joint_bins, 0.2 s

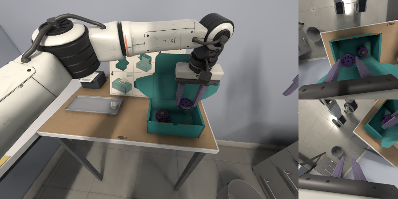R joints 124 55 -101 84 -72 109 -93, 465 -358 236, 0 0 -100, 83 55 0, 30. L joints 105 -5 -93 66 -84 89 -107, 510 -76 127, 17 1 -99, -6 100 0, 56. Torso joints 312. Head 10 41. Camera 153 14 437, 74 13 -66, 17 -99 0

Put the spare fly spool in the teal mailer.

128 128 128 128 128 128 128 59 125 128 126 128 126 125 128 100 128 128 128
